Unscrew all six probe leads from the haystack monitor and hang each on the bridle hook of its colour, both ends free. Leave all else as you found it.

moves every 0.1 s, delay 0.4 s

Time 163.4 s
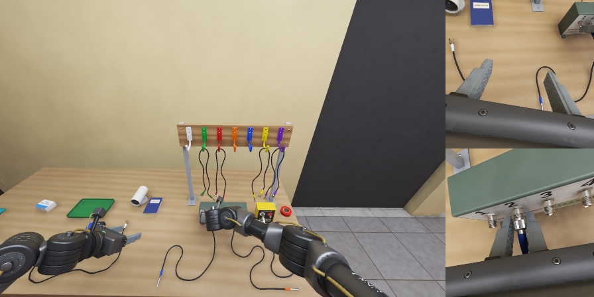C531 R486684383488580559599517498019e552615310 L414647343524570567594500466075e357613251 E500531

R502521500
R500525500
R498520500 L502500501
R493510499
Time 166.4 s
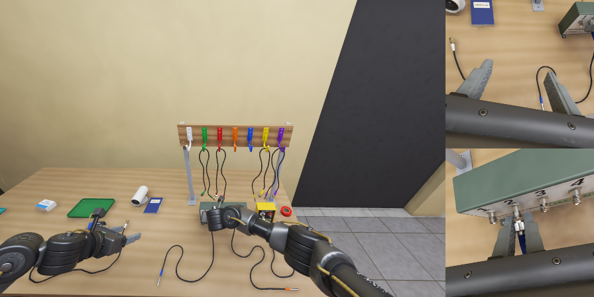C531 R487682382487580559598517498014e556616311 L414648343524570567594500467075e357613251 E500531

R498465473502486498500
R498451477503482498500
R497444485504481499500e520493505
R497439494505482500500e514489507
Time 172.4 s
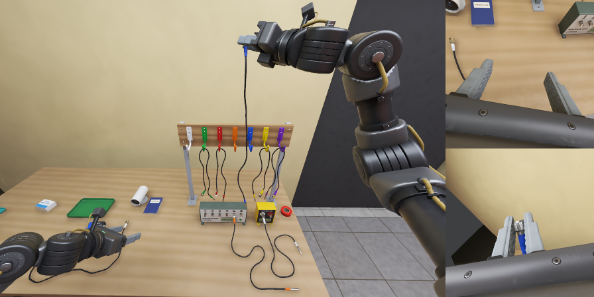C531 R514497388438491578568542560014e591555326 L414647343524571567594500467075e357612251 E500531

hold
hold
hold
hold
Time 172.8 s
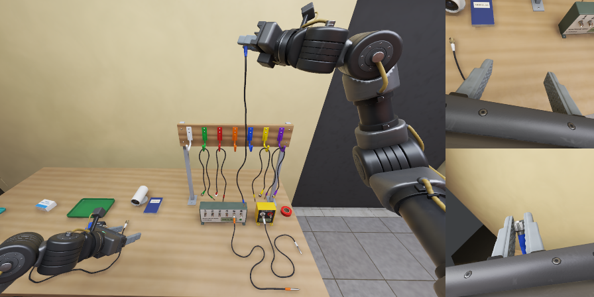C531 R514497388438491578568542560014e591555326 L414647343524571567594500467075e357612251 E500531

hold
hold
hold
hold
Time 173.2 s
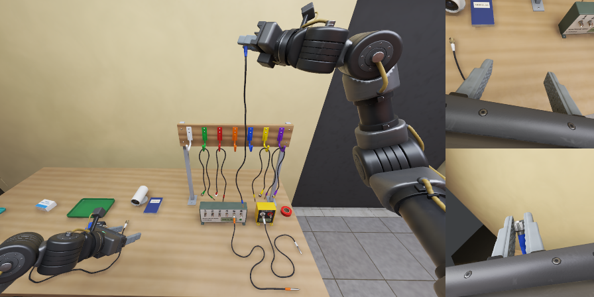C531 R514497388438491578568542560014e591555326 L414647343524571567594500467075e357612251 E500531

hold
hold
hold
hold
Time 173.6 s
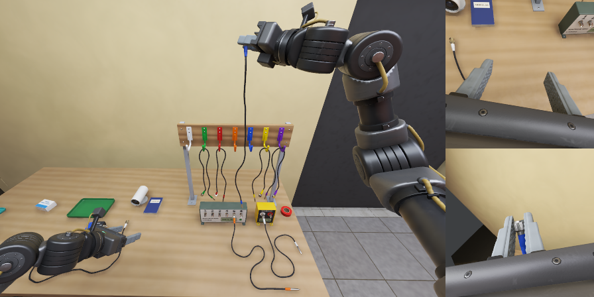C531 R514497388438491578568542560014e591555326 L414647343524571567594500467075e357612251 E500531

hold
hold
hold
hold
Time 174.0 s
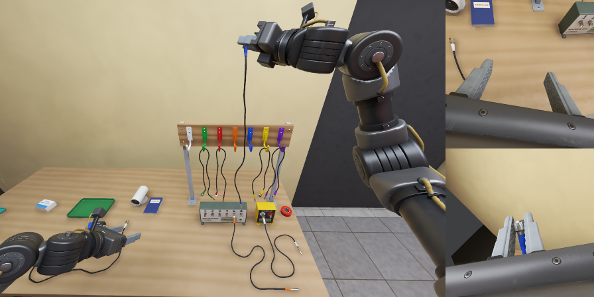C531 R514497388438491578568542560014e591555326 L414647343524571567594500467075e357612251 E500531

hold
hold
hold
hold
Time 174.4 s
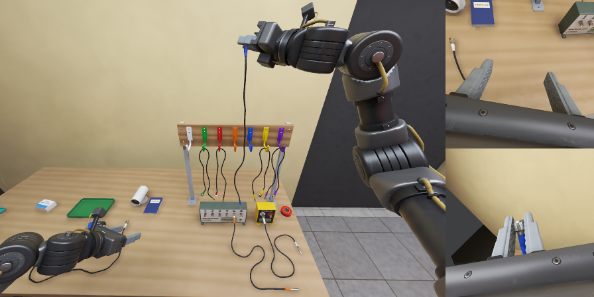C531 R514497388438491578568542560014e591555326 L414647343524571567594500467075e357612251 E500531

hold
hold
hold
hold
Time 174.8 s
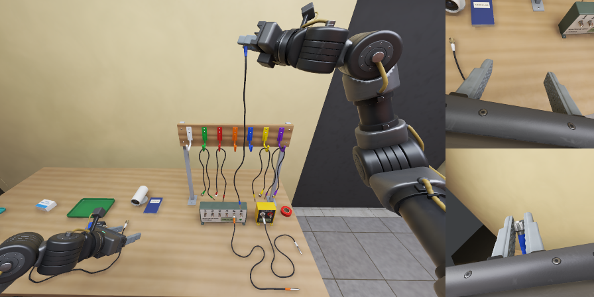C531 R514497388438491578568542560014e591555326 L414647343524571567594500467075e357612251 E500531

hold
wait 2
R504500515
R507500531
R507501542
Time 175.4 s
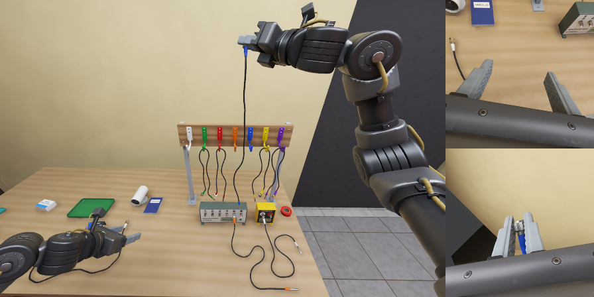C531 R514497388438491578568542560014e591555326 L414647343524571567594500467075e357612251 E500531

R505501544
R502500544
R500499543
R500498543
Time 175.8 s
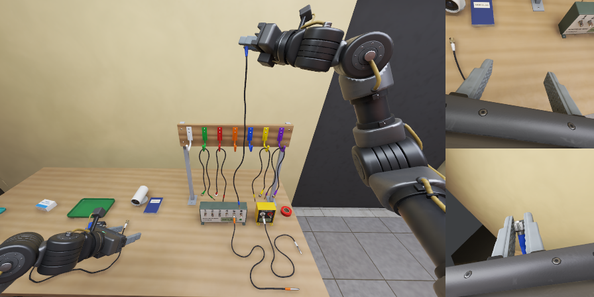C531 R516497396437492578568542560014e590555326 L414647343524570567594500467075e357612251 E500531

R504499544
R517502539500502500500
R532507533500505499500
R546514524500509499500
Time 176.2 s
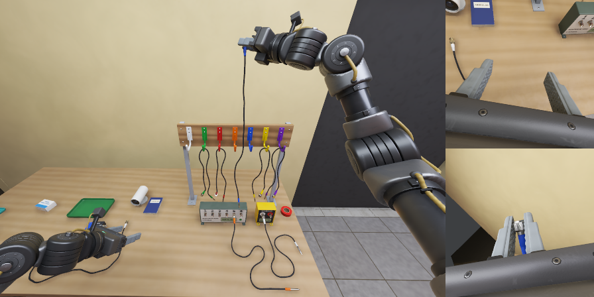C531 R516498413437492577568542560014e586551327 L414647343524571567594500467075e357612251 E500531

R552522515500512499500
R553530508498512501500e529533498
R549535505496510503500e527537496
R543541504495508504500
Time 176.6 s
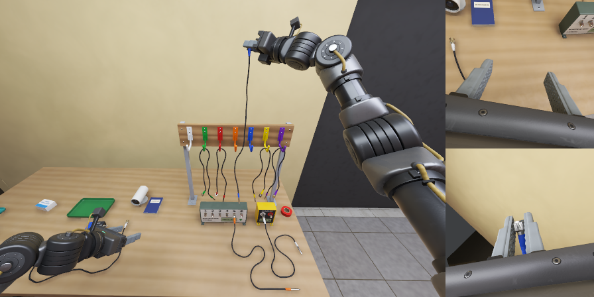C531 R524499428440492580571541557014e582543326 L414648343524570567594500467075e357612251 E500531

R537546502494506504500 L499500500
R532549500493504504500
R526547497493503504500
R516533497
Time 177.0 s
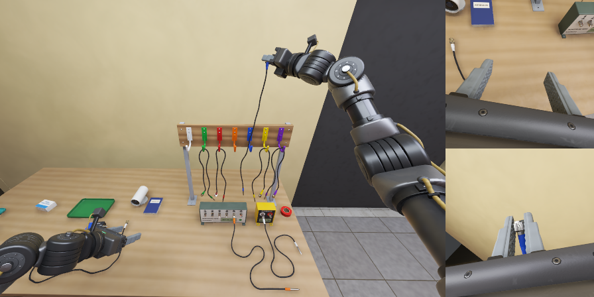C531 R544512431453494588578545544014e591554325 L414648343524570567594500466075e357613251 E500531

R506513499498501501500
R500501500
hold
hold
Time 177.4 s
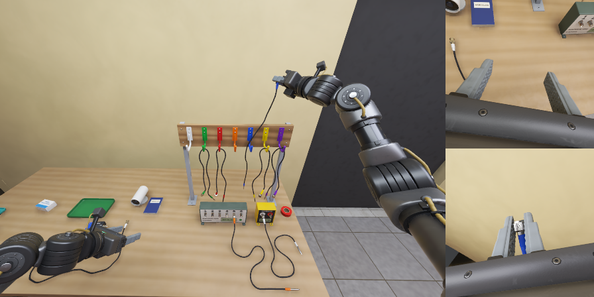C531 R556530431458500591577552536014e600568322 L414648343524571567594500466075e357612251 E500531

hold
hold
R501499500
hold
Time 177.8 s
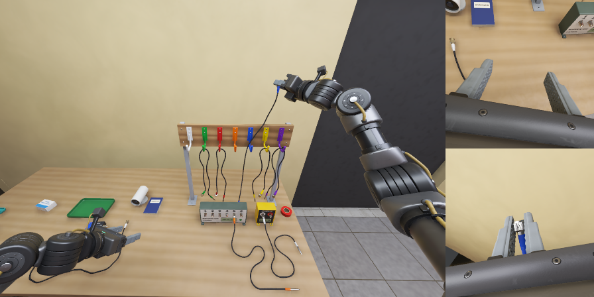C531 R557532431459500591577553535014e602570321 L414648343524570567594500467075e357612251 E500531

hold
hold
hold
hold
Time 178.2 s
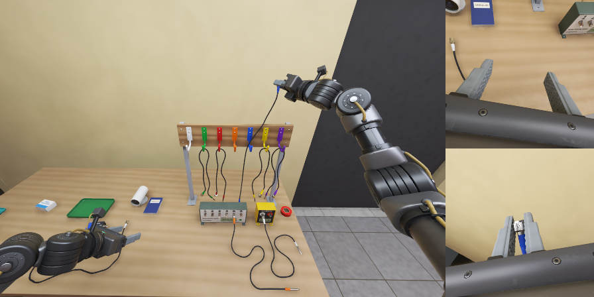C531 R557532431459500591577553535014e602570321 L414648343524571567594500467075e357612251 E500531

hold
hold
hold
hold
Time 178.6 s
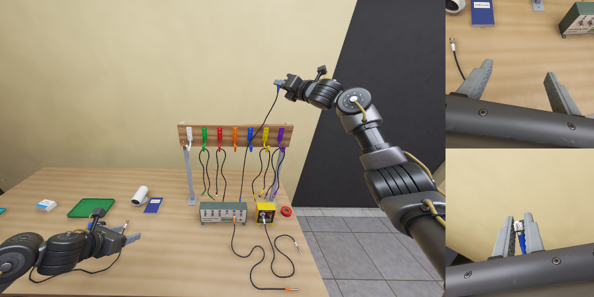C531 R557531431459500591577553535014e602570321 L414648343524570567594500467075e357612251 E500531

hold
hold
hold
hold
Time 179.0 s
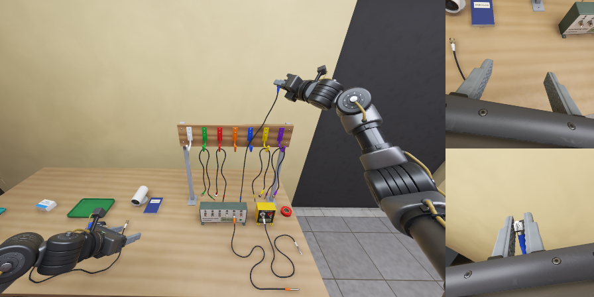C531 R557531431459500591577553535014e602570321 L414648343524570567594500467075e357612251 E500531

R501502477499500502500
R502504455498500504500
R504508441498500505500
R504511439497499505500e526529479
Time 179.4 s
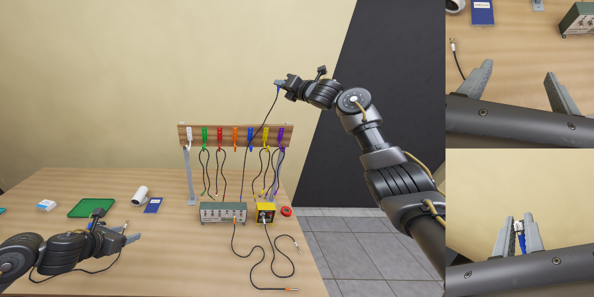C531 R557532431459500591577553535014e602570321 L414648343524571567594500467075e357612251 E500531

R503516441496499505500
R501520444496500506500
R500524447495500507500
R500528448495500507500
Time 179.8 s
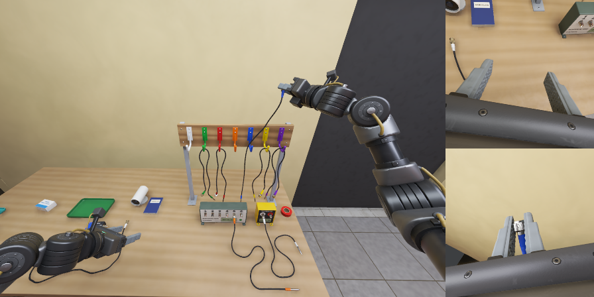C531 R557534415459500591575558533014e609578316 L414648343524571567594500466075e357612251 E500531

R502532449494500508500
R502537452493500509500
R501542458493500510500
R499547464493500510500
